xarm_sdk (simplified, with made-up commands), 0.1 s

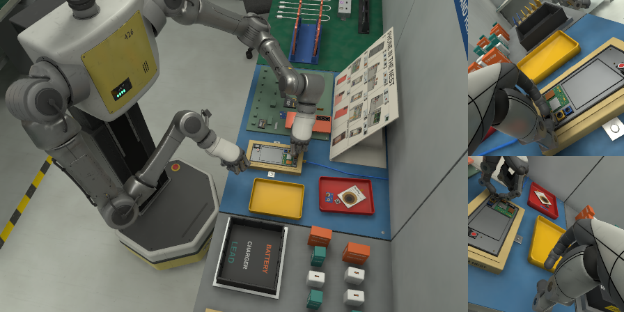R 441 42 874, 11 2 -99, 98 15 11, 9, tips 17 33 122, 18 69 123, 7 47 80, -11 43 71. L 570 229 837, 2 -5 -100, -33 94 -5, 0, tips 18 -40 123, 20 -64 124, 7 -49 68, -11 -47 60. Base. Camera 821 -462 1860, -34 45 -82, 84 53 -6
right.set_servo_cartesian([441.2, 42.1, 874.5, 173.8, -0.1, 98.8])
right.set_gripper_position(73)
right.move_thumb(16.8, 33.0, 122.1)
right.move_index(18.2, 68.9, 123.2)
right.move_middle(6.9, 47.3, 80.0)
right.move_ring(-10.8, 43.3, 71.2)
left.set_servo_cartesian([569.5, 229.0, 837.1, -177.0, 0.0, -160.8])
left.set_gripper_position(1)
left.move_thumb(17.9, -40.2, 123.0)
left.move_index(19.9, -64.2, 124.3)
left.move_middle(6.7, -48.7, 67.6)
left.move_ring(-10.7, -47.0, 60.1)
base.move(0.0, 0.0, 0.0)

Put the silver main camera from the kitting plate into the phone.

right.set_servo_cartesian([440.9, 42.3, 874.6, 173.8, 0.0, 98.8])
right.set_gripper_position(74)
right.move_thumb(16.5, 32.9, 122.1)
right.move_index(18.1, 69.0, 123.2)
right.move_middle(6.8, 47.7, 79.9)
right.move_ring(-10.8, 43.5, 71.0)
left.set_servo_cartesian([570.1, 228.9, 836.0, -176.9, -0.1, -158.3])
left.set_gripper_position(4)
left.move_thumb(18.8, -51.6, 118.3)
left.move_index(20.5, -52.0, 118.4)
left.move_ring(-10.7, -46.3, 60.5)
base.move(0.2, 0.1, 0.0)
